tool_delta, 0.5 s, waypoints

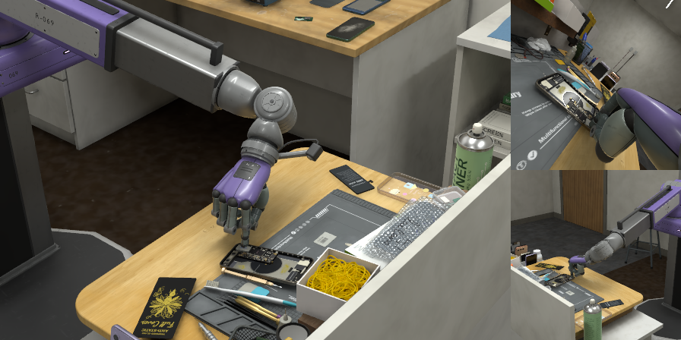R -42 856 1137, -11 96 -24, -44 -27 -86, 0, tips 21 45 80, 18 50 119, 6 37 87, -8 31 78, -19 32 71. Camera 872, -1 53 85, 100 3 0

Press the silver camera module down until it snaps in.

R500500499501499500500t499500500i499500500m500500500r500500500l500500501
